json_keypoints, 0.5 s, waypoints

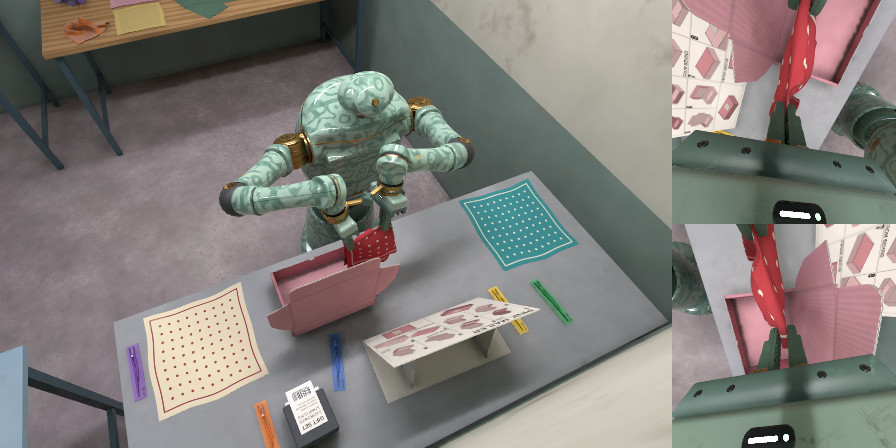R 525 -215 1096, 23 20 -95, 96 12 26, 11. L 507 -97 1095, 28 -15 -95, -96 -10 -26, 2. Base. Camera 1017 -471 2039, -50 22 -84, 39 92 1
{"right": {"points": [497.1, -238.4, 1210.5, 510.0, -216.9, 1092.1, 539.9, -213.2, 1100.2]}, "left": {"points": [474.4, -78.9, 1208.8, 496.7, -97.8, 1091.9, 518.1, -95.5, 1097.7]}, "base": [0.0, 0.0, 0.000]}

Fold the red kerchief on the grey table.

{"right": {"points": [505.3, -171.1, 1212.9, 508.2, -150.8, 1093.9, 533.5, -145.3, 1098.4]}, "left": {"points": [465.6, -17.8, 1211.0, 480.3, -37.0, 1093.0, 500.0, -33.0, 1096.6]}, "base": [0.0, 0.4, 0.000]}
